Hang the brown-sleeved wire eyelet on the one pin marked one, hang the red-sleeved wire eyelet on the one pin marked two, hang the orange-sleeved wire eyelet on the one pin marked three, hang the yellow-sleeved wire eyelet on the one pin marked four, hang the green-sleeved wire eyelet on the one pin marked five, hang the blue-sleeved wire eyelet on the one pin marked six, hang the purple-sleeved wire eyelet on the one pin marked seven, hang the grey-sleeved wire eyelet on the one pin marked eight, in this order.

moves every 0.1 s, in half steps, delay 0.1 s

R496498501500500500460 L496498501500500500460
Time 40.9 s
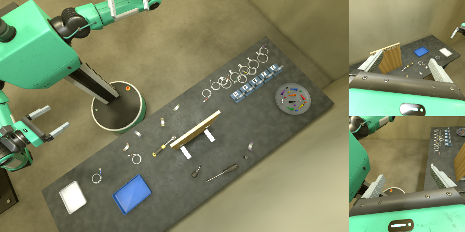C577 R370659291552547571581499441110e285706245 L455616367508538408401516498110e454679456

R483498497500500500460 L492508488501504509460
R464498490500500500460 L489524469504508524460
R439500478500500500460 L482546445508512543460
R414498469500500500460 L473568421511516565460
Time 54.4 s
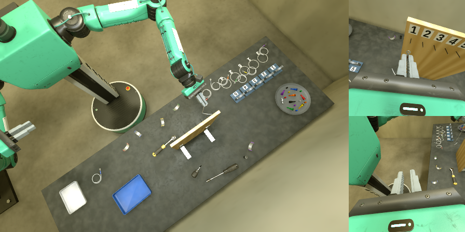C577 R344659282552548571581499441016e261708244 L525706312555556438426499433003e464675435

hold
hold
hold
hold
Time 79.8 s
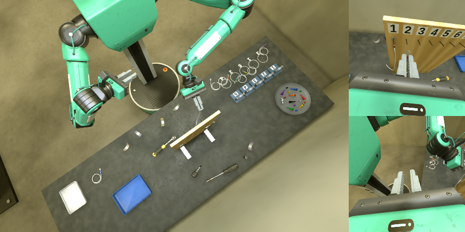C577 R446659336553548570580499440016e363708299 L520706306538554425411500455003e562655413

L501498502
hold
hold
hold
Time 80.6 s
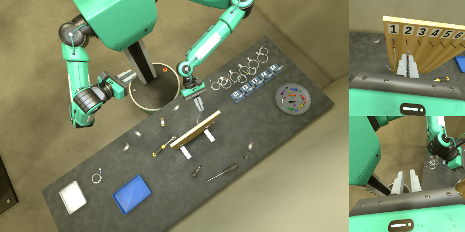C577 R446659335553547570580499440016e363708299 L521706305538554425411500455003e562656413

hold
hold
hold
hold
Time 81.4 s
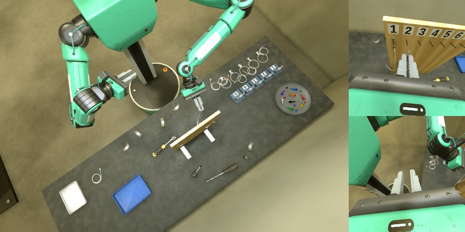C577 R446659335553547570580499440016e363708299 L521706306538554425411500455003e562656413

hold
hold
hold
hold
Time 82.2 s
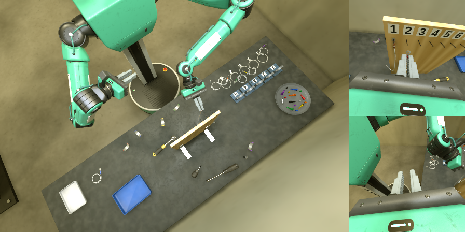C577 R446659335553547570580499440016e363708299 L521706306538554425411500455003e562656413

hold
hold
hold
hold
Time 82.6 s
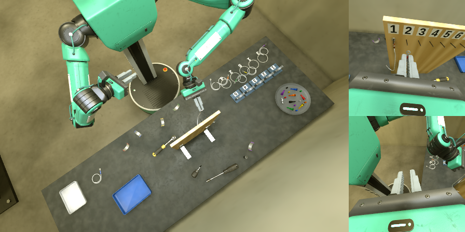C577 R446659335553547570580499440016e363708299 L521706306538554425411500455003e562656413

hold
hold
hold
hold
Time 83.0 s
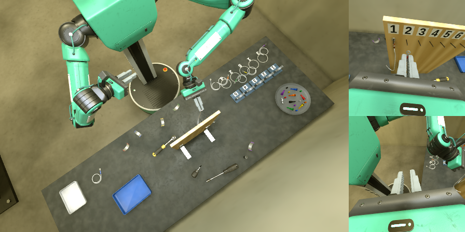C577 R446659335553547570580499440016e363708299 L521706306538554425411500455003e562656413

hold
hold
hold
hold
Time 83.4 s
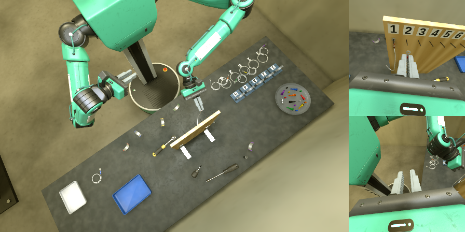C577 R446659335553547570580499440016e363708299 L521706306538554425411500455003e562656413

hold
hold
L503500498
L507500493
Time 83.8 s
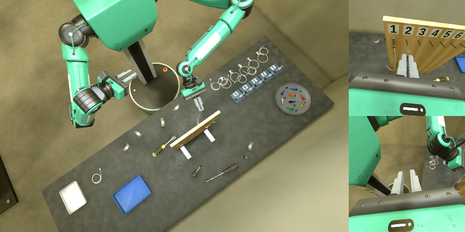C577 R446659335553547570580499440016e363708299 L521706305538554425411500455003e562656413

L508500490
L506500491
L506500491
L507500493
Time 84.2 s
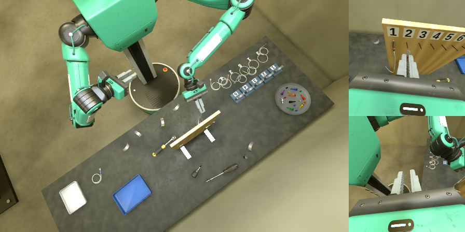C577 R446659335553547570580499440016e363708299 L522707303538554425411500455003e561656413

L507500493
L505502494
L505502494
L507502493
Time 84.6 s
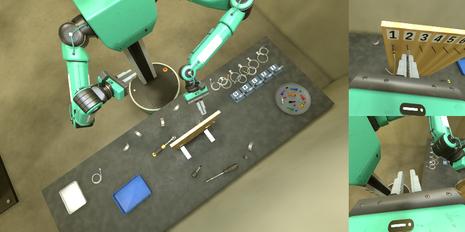C577 R446659335553547570580499440016e363708299 L524707301538554425411500455003e561656412

L509504492
L509504489
L511504488
L509504489
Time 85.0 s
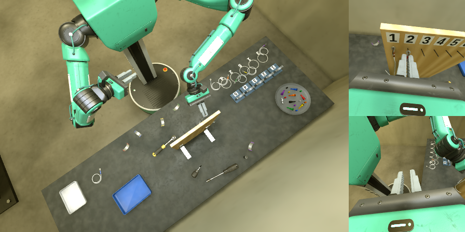C577 R446659335553547570580499440016e363708299 L526709298538554425411500455003e561657411

L505502494
hold
L500498503
hold
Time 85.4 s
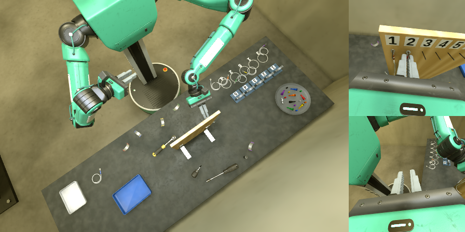C577 R446659335553547570580499440016e363708299 L527709297538554425411500455003e560658411

hold
hold
L500498503500500500514
L500498503500500500512
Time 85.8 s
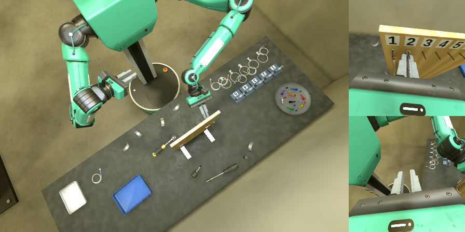C577 R446659335553547570580499440016e363708299 L527709297538554425411500455003e560658411

hold
hold
L494494512
L482488527
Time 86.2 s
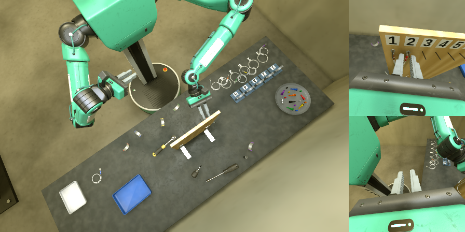C577 R446659335553547570580499440016e363708299 L527709297538554425411500455015e560658411

L473482548
L468480569
L486494588503498508500
L517520605505494521500e534506581
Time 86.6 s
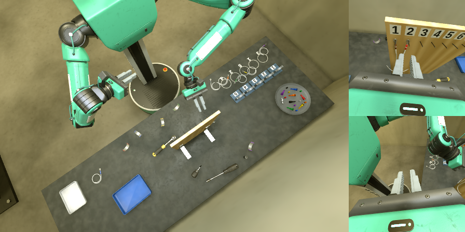C577 R446659335553547571580499440016e363708299 L521706308537554425411499455015e562656414

L548542611504482541500
L567558607501468560500
L574564600500454570500
L573566595500448573500
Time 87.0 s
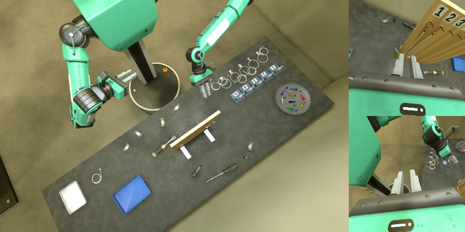C577 R446659335553547570580499440016e364708299 L531716329529567431424472441015e570661436

L571562592501444572500
L572562593506440571500e503520613
L571562595508438568500e497508604
L571562595510436566500
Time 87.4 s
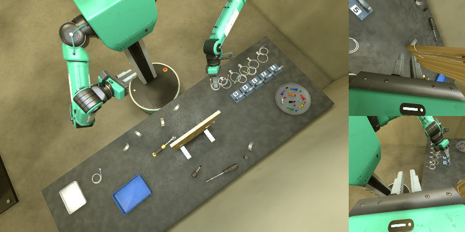C577 R446659336553547570580499440016e364708299 L546729349517580442477446419015e573669462

L572564593512434562500
L572562593515432560500
L568564591519430555500
L567570590522428553500
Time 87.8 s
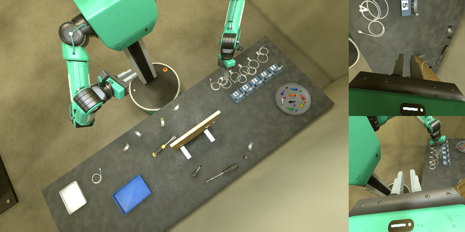C577 R446659336553548570580499440016e363708299 L561743369504589455541457419015e570670481

L562580581520426550500
L555594572515422543500
L544608557512426535500e499518496
L533618540508436526500
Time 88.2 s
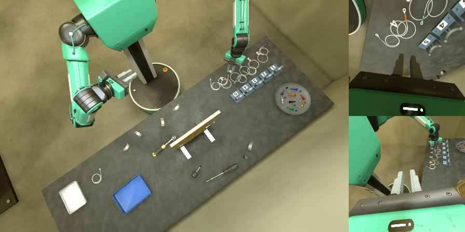C577 R446659336553548570580499440016e363708299 L574761385494594466587488453015e568672489

L522608524504454517500
L509598516503474508500
L501574504501490502500
L498552501
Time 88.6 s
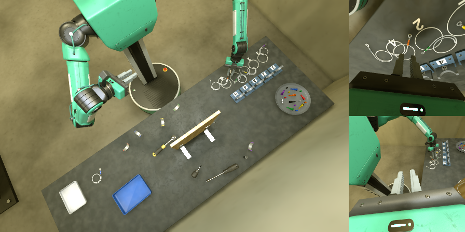C577 R447659336553548570580499440016e363708299 L578783390493594467598500479015e569679485

L498530501
hold
L497500500
L497496500500500500500
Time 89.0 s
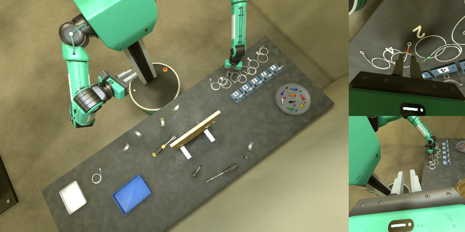C577 R446659336553548570580499440016e363708299 L578789390494594467598500480015e569682482

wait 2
L498500501
L497502502
L498504504
L499506506
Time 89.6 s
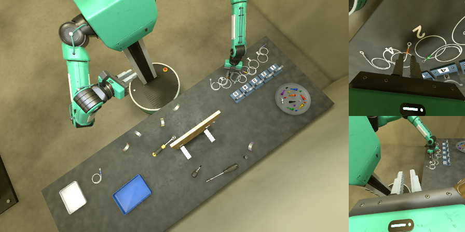C577 R446659336553548570580499440016e363708299 L578790390493594467598500480015e569682482

L499506506
L498506504
L498506504
L499506506
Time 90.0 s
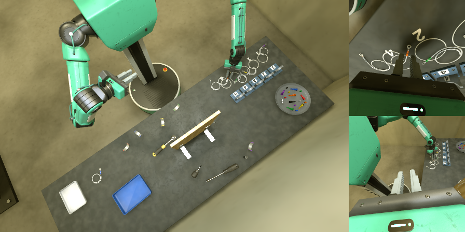C577 R446659336553548570580499440016e363708299 L578791391493594467598500480015e568683482

L501508504
L500508503
L497506500
L497504500
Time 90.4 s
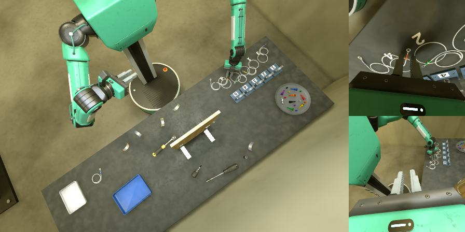C577 R446659336553548570580499440016e363708299 L579793391493594467598500480015e568684481

L498504501
L498504501
L498502501
L498498501
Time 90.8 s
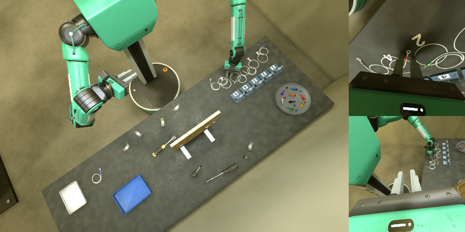C577 R446659336553548570580499440016e363708299 L579795391493594467598500480016e568684481

hold
hold
hold
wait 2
L497498500500500500484
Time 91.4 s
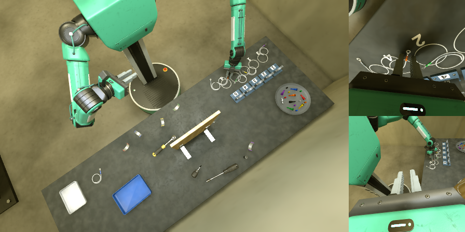C577 R446659336553548570580499440016e363708299 L579795391493594467598500480016e568684481

hold
L498498501
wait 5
L496500501
hold
hold
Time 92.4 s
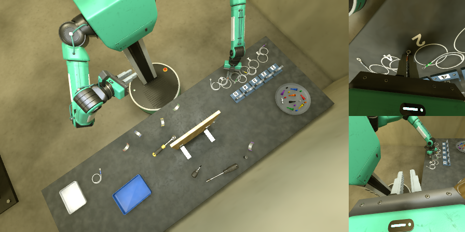C577 R446659336553548570580499440016e363708299 L579795391493594467598500480003e568684481

L497496500
L497478500
L498454501
L498420501499504498500
L497396502499512496500
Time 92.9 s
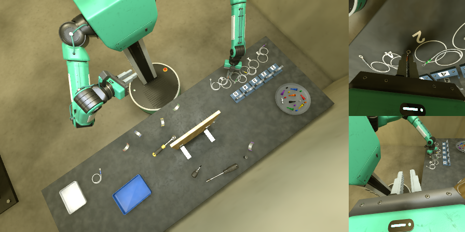C577 R447659336553548570580499440016e363708299 L579791391493594467598500480003e568683483

L497376502498528490500
L498370501497542485500
L498368501496554481500
L497366500497564478500
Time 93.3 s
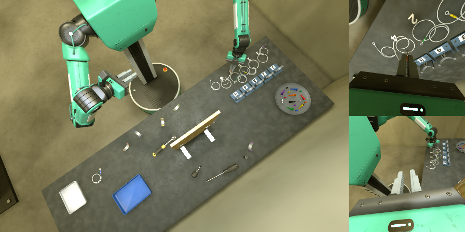C577 R446659336553548570580499440016e363708299 L579767391494594467592493463003e567674492

L493366497496568476500
L490366492494566475500e495472518
L480370482489564471500e498472511
L471372469486564466500
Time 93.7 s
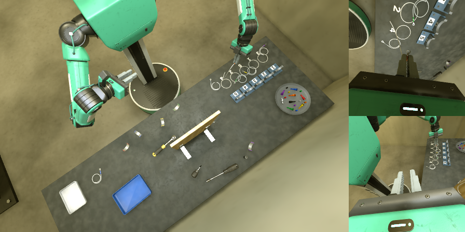C577 R446659336553548570580499440016e363708299 L578739391494594467564478426003e565667499

L454384452483562461500
L441398439483560458500
L427418424482556457500
L419436415482556454500
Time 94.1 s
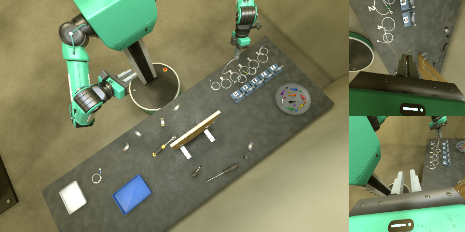C577 R446659336553548570580499440016e363708299 L570715381502590457516458411003e566664498

L413456410486554451500
L408470406488554448500e528494400
L407482404489552446500
L407488404491550445500
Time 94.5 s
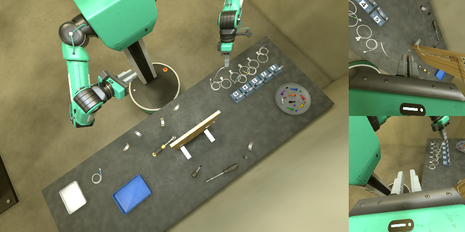C577 R446659336553548570580499440016e363708299 L553705362514583446465453419003e571663481

L408492406493548444500
L408492406494546443500
L406490407494540443500e491492350
L406490407495534447500
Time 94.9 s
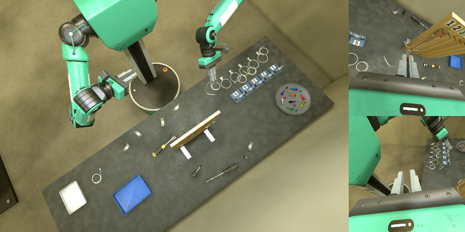C577 R446659336553548570580499440016e363708299 L534703342524572435424473441003e573663454

L408490406492522457500
L414494404488510469500
L436502401487502482500
L462510400489500488500
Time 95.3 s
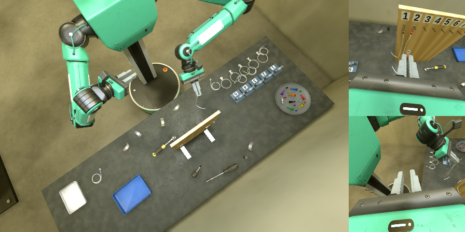C577 R446659335553548570580499440016e363708299 L516702321534560427410497456003e566662423

L493514417492498496500
L515516438
L526516457
L525514470
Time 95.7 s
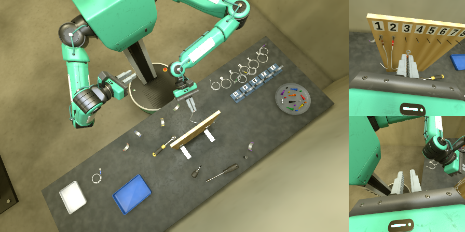C577 R446659335553547570580499440016e363708299 L512705302537554425410500456003e559665408

L515506487
hold
L502498503
hold
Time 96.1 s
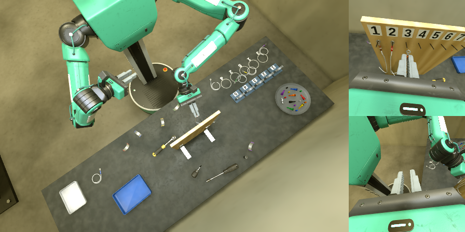C577 R446659335553547570580499440016e363708299 L515707298537554424410500456003e558667407

hold
hold
L501498504
L502498506
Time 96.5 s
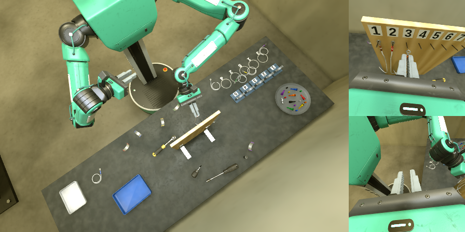C577 R446659335553547570580499440016e363708299 L515707298537554424410500456003e558667407

hold
hold
hold
hold
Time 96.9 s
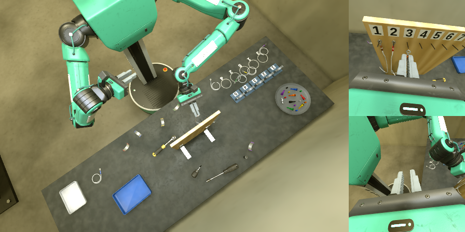C577 R446659335553547570580499440016e363708299 L515707299537554424410500456003e558667407

hold
hold
hold
hold
L502500496
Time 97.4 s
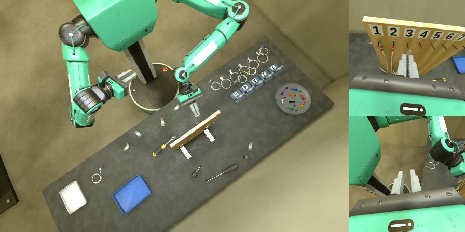C577 R446659335553547570580499440016e363708299 L515707299537554424410500456003e558667407

L504500492
L508502490
L509502489
L511504488
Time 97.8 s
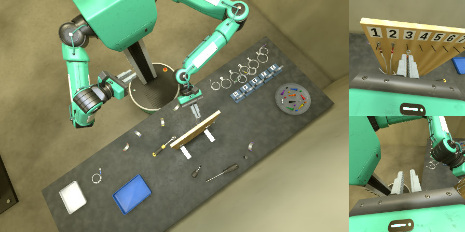C577 R446659335553547570580499440016e363708299 L517708296537554425410500456003e558667407

L511506488
L511506485
L511506485
hold
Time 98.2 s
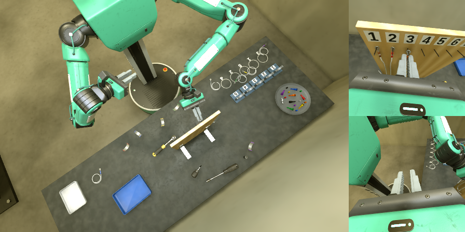C577 R446659335553547570580499440016e363708299 L519709293537554424410500456003e557668406

L503500500
L500498503
hold
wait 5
L497498502500500500515
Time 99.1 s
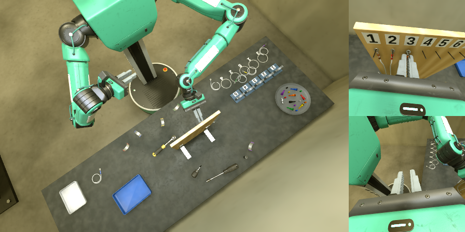C577 R446659335553547570580499440016e363708299 L520710292537554424410500456003e557668405

L497498502500500500512
L500498503
hold
L495494511
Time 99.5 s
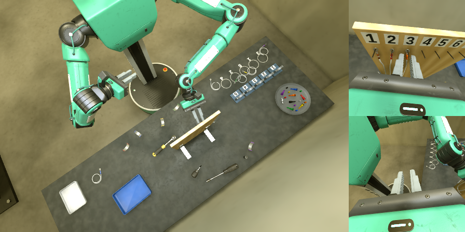C577 R446659335553547570580499440016e363708299 L520710292537554425410500456015e557668405

L482486527
L474480550
L473478573e513488522
L495490591502496503500e528492547
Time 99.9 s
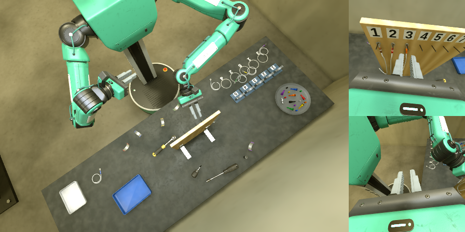C577 R446659335553547571580499440016e363708299 L516707298537554424410500456015e558667407

L534512605504488512500e543502580
L571534606502476530500
L589544596497460548500
L593550589492446559500
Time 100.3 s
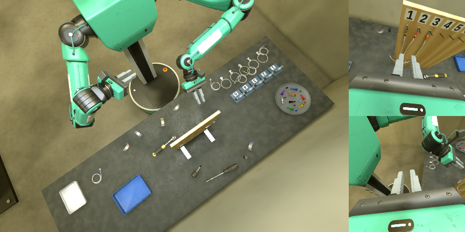C577 R446659335553547570580499440016e363708299 L524711319537560429417487445015e566668422

L589546582487438562500
L585544580486432564500
L585544580486430561500
L584544578487428558500e506518589
